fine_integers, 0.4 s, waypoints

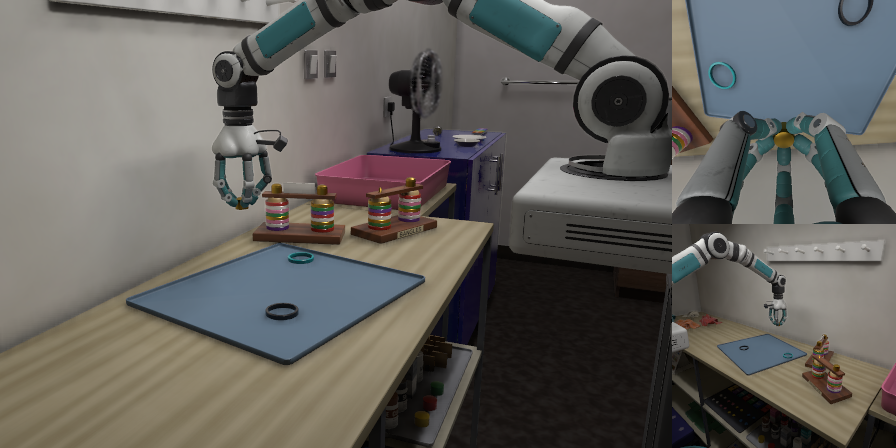R 737 -11 169, 0 0 -100, 82 57 0, 22, tips 0 -19 146, 18 -6 146, 11 15 145, -11 16 146, -18 -6 146. Base. Camera 36 965 443, 43 -86 -27, -89 -45 0
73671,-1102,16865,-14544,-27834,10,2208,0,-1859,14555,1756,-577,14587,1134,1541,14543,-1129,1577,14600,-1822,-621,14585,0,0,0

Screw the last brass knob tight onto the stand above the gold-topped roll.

70372,-10261,18588,-8012,-30370,-61,730,0,-1197,14190,714,-248,14012,575,785,14069,-476,664,14018,-863,-314,14069,7,2,2
